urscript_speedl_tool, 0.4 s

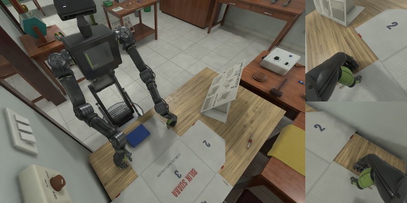R -192 916 205, 41 91 3, -65 32 -69, 26, tips 15 27 124, 21 67 125, 3 68 125, -12 67 121, -27 70 109. L 89 916 447, -10 92 -38, -77 -31 -55, 26, tips 15 -26 125, 21 -68 125, 4 -67 125, -13 -67 121, -27 -70 109. Base. Camera 939, -4 80 59, 100 5 0

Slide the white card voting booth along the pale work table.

speedl(in_tool([-0.001, -0.036, 0.005, 0.00, 0.00, 0.00]), a=5) # right
rq_move(184) # right
set_thumb([0.000, 0.000, 0.000]) # right
set_index([0.000, 0.000, 0.000]) # right
set_middle([0.003, -0.003, 0.000]) # right
set_ring([0.000, 0.002, 0.002]) # right
set_little([0.000, 0.000, 0.000]) # right
speedl(in_tool([0.001, 0.031, 0.001, 0.00, 0.00, 0.00]), a=5) # left
rq_move(181) # left
set_thumb([0.000, 0.000, 0.000]) # left
set_index([0.000, 0.000, 0.000]) # left
set_middle([0.001, 0.000, -0.001]) # left
set_ring([0.000, -0.003, 0.002]) # left
set_little([0.000, 0.000, 0.000]) # left
set_base([0.000, 0.000, 0.000])
